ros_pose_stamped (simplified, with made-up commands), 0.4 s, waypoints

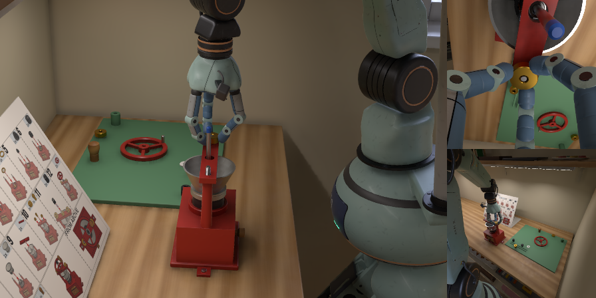R 338 192 199, -1 0 -100, 94 -33 -1, 22, tips 0 -17 146, 21 5 146, -12 14 145. Base. Camera 312 1267 692, 0 -90 -44, -100 -3 4
pose: {position: {x: 0.3378, y: 0.1921, z: 0.1988}, orientation: {x: -0.815, y: -0.579, z: 0.005, w: 0.002}}
gripper: {position: 0.0219}
thumb: {thumb_x: 0.0000, thumb_y: -0.0175, thumb_z: 0.1457}
index: {index_x: 0.0209, index_y: 0.0053, index_z: 0.1459}
middle: {middle_x: -0.0117, middle_y: 0.0135, middle_z: 0.1449}
base: {forward: 0.0000, left: 0.0000, turn_left: 0.000}

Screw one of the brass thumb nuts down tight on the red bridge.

pose: {position: {x: 0.3379, y: 0.1921, z: 0.1998}, orientation: {x: -0.819, y: -0.574, z: 0.005, w: 0.002}}
gripper: {position: 0.0235}
thumb: {thumb_x: 0.0020, thumb_y: 0.0115, thumb_z: 0.1273}
index: {index_x: -0.0242, index_y: -0.0005, index_z: 0.1159}
middle: {middle_x: 0.0113, middle_y: -0.0212, middle_z: 0.1174}
